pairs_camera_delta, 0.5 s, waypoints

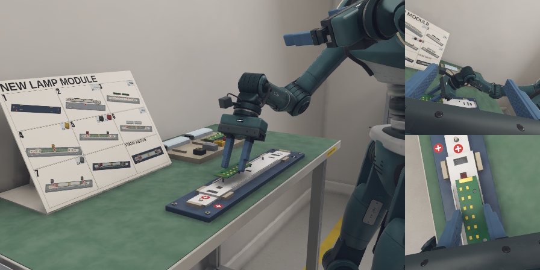R 76 73 976, -25 95 -16, -84 -13 53, 35. L 205 -199 737, -50 -13 86, 79 -48 38, 110. Base. Camera 1197, 0 -97 -23

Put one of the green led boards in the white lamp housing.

R: position x=+4 y=+13 z=-1 rotation rx=-0.2 ry=+0.1 rz=-0.7 grip=-35 | L: position x=+0 y=+0 z=+0 | base forward=+0 left=+0 turn_left=+0.0
